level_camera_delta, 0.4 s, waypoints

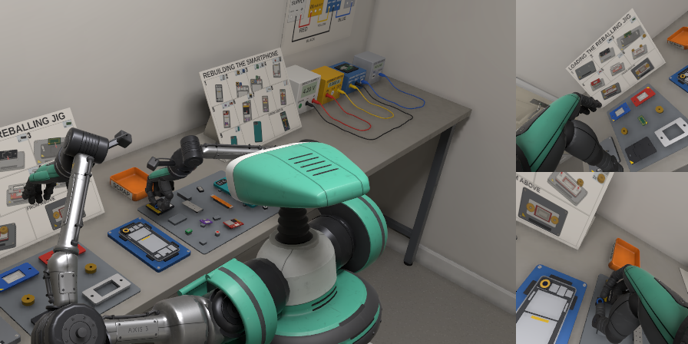R -150 1006 1483, -1 99 -17, -65 12 75, 3, tips 18 33 107, 19 58 108, 6 44 65, -10 42 58, -22 41 53. L -304 774 1101, 0 100 0, 76 0 -65, 96, tips 15 12 123, 21 -106 124, 4 -106 125, -13 -107 122, -28 -104 102. Base. Camera 1055, 6 50 86, 99 -12 0

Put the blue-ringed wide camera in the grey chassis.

R446509442492485504498t500504498i501496498m500500500r500500500l501499500 L500500500500500500500 B500500500
